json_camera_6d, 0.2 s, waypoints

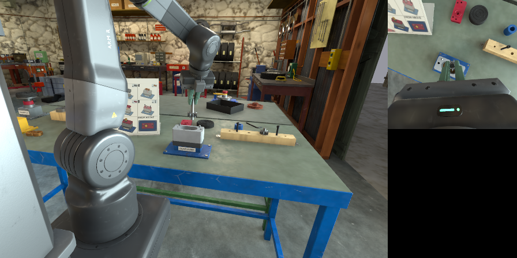R -4 -107 733, -16 64 75, 96 -8 27, 11. Base. Camera 367, 2 -93 -36
{"arm": {"position": [-0.004, -0.107, 0.733], "rotation": [-0.233, -0.763, 0.603, 0.960, -0.082, 0.268], "gripper": 0.011}, "base": [0.000, 0.000, 0.000]}

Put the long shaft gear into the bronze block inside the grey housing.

{"arm": {"position": [-0.028, -0.094, 0.727], "rotation": [-0.272, -0.760, 0.590, 0.944, -0.093, 0.316], "gripper": 0.000}, "base": [0.000, 0.000, 0.000]}
